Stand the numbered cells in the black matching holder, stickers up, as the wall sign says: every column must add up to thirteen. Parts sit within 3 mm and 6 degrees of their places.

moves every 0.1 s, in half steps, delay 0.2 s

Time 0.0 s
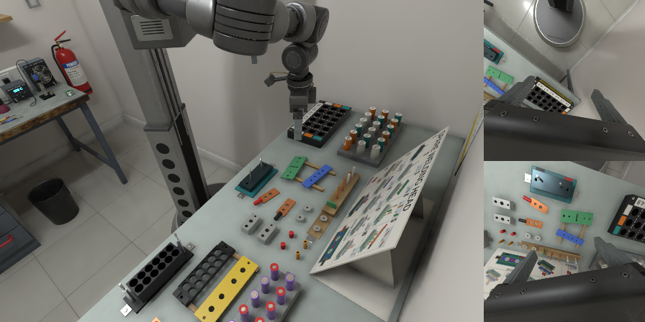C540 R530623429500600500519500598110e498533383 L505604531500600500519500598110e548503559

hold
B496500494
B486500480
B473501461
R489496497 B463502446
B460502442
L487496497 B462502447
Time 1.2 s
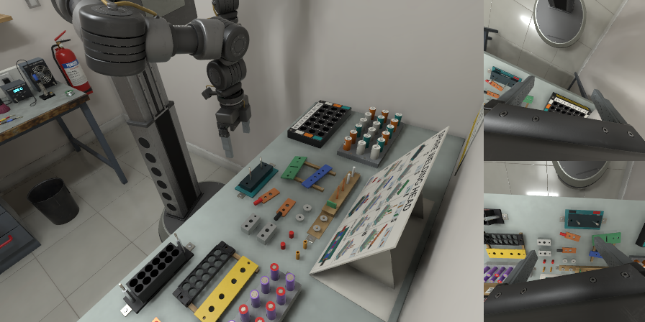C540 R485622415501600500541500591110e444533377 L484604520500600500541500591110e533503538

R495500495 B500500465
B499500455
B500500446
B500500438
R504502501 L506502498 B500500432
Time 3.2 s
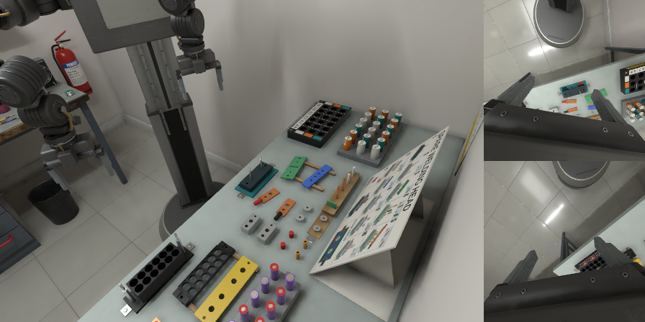C540 R380623390500600500595500532110e324533395 L457604463500600500595500532110e503503439

B518500497
B531500494
B544500491
R503506487 L503504487 B552500489
B559500488
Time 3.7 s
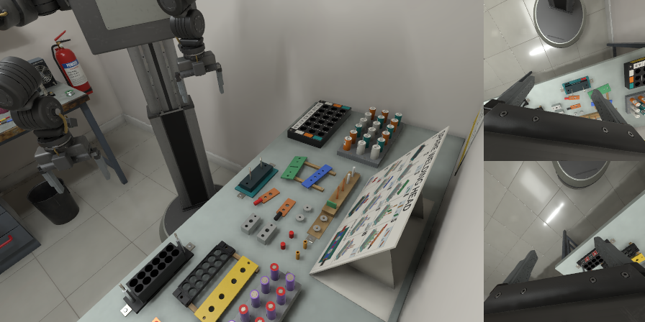C540 R382622380500600499595500530110e326533385 L460604452500600499595500530110e505503426

B562499487
B561499486
B557499488
B550500491
B539500492
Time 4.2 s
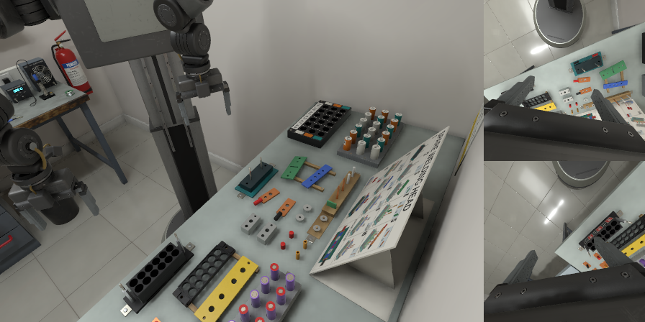C540 R385623350500600500597500526110e329533359 L466604418500600500597500526110e510503392

B527500494
B514500496
hold
hold
hold
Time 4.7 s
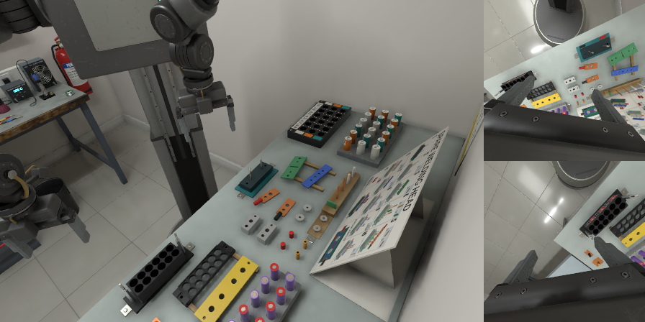C540 R385623338500600500597500524110e330533349 L468605404500600500597500524110e511503378

hold
hold
hold
hold
hold
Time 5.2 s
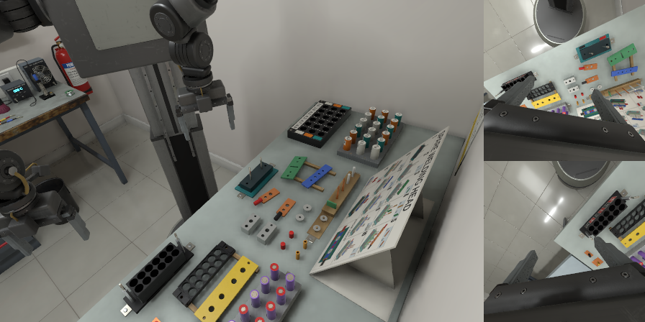C540 R385623339500600500597500524110e330533349 L468605405500600500597500524110e511503378

hold
hold
R501502498 L501502498
R499512498e500512500 L499512498e500512500
R500526500e500528500 L500526500e500526500
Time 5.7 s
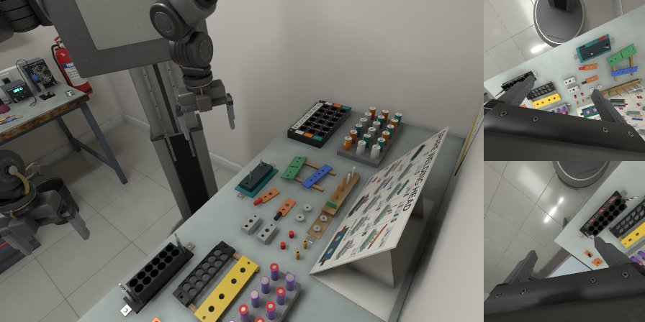C540 R385623339500600500597500524110e330533349 L468605405500600500597500524110e511503378

R499542502e500542500 L501542502e500542500
R500552500e500550500 L501552502e499554498
R500556500e502552499 L500556500e499558498
R502550499e500548500 L499550498e499550498
R500546500e500546500 L500546500e500546500
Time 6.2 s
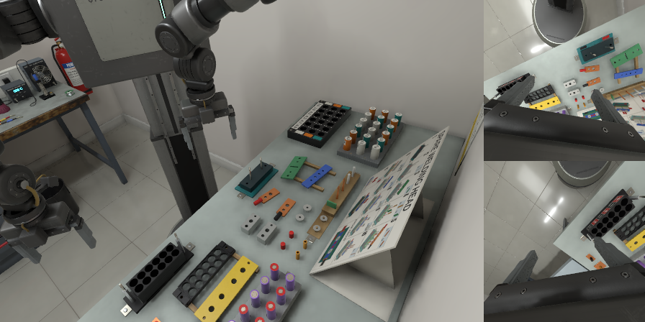C540 R385634339500600500597500524110e330543349 L468615405500600500597500524110e511514378

R501542502e500544500 L501542502e500544500
R499540502e500542500 L501540502e500542500
R501536502e500538500 L500536500e500534500
R500526500e498530499 L500526500e501522504
hold
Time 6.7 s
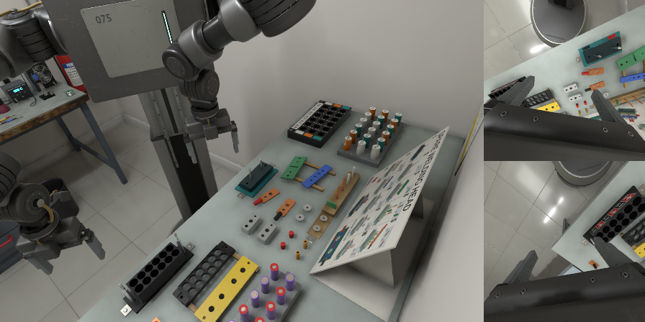C540 R385645339500600500597500524110e330555349 L468626405500600500597500524110e511525378

hold
hold
hold
hold
L513502496500494500500
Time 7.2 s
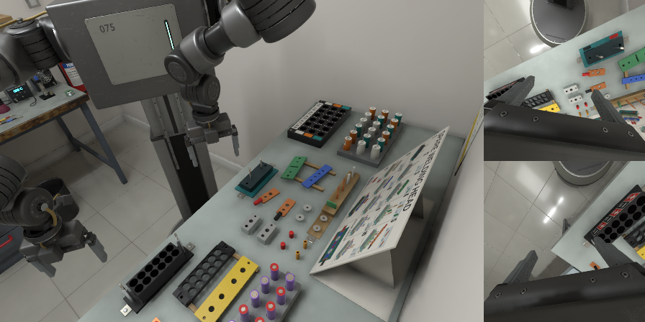C540 R385646339500600500597500524110e330556349 L468628406500600500597500524110e511526378

L529502492500486500500e530488510
L549504490500478500500e553484519
L565504486500470500500e574490527
L579506484500464500500e596500538
L584506483500460500500
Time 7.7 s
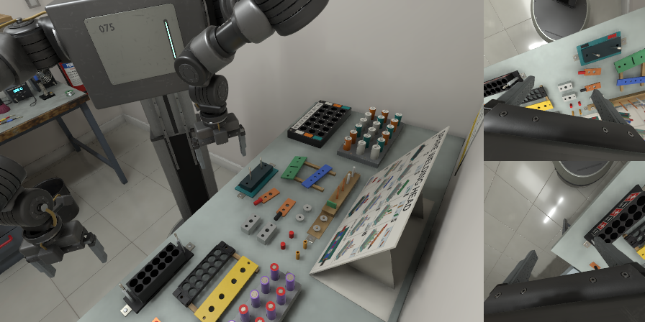C540 R385646339500600500597500524110e330556349 L476628404500600500593500538110e522524382

L587506486500460500500
L584506489500460500500
L585506491500460500500e603520571
L585504491500458500500e603526579
L586504495500460500500e596532585
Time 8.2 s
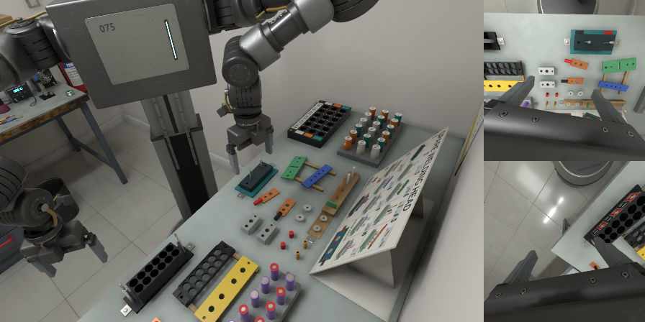C540 R385646339500600500597500524110e330556349 L498630400500600500573500568110e549526397

L589506498499458498500e584532587
L588506503499460498500e572520586
L586504503499460498500
L583504508500460500500
L583506514500458500500
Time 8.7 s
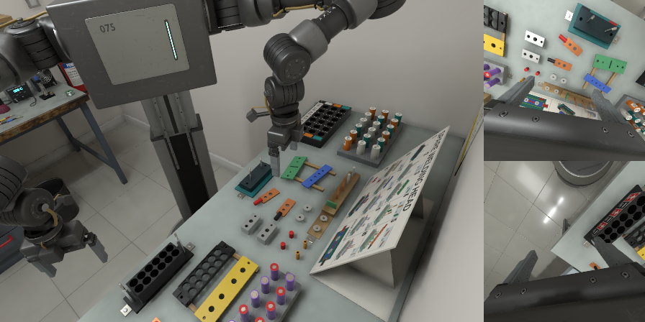C540 R386646339500600500597500524110e330556349 L521631400500600500545500590110e569532420

L583506521500458500500e548526597
L582506527499460498500
L579506536499460498500
L574506542499460498500
L566506550500460500500
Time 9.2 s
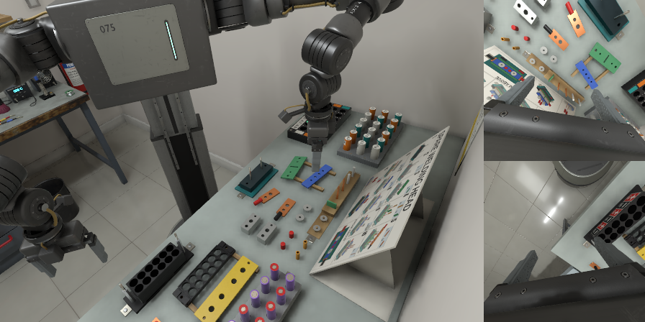C540 R386646339500600500597500524110e330556349 L542633407500600500509500600110e580537445

L564504557500460500500
L563502561500458500500
L560502560499460498500
L560500560499460498500
L562498560502460499500
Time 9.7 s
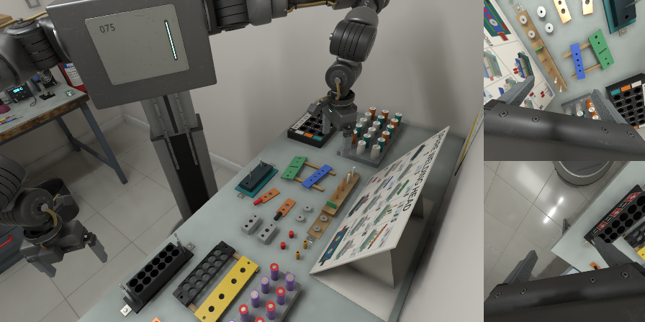C540 R385646339500600500597500524110e330556349 L558634421499600500474500596110e584543471

L562496560502458499500
L562496558500460500500
Re500502500 L564496557500460500500e482510578
L564494557500460500500e484496569
L564492559501458498500e483490559
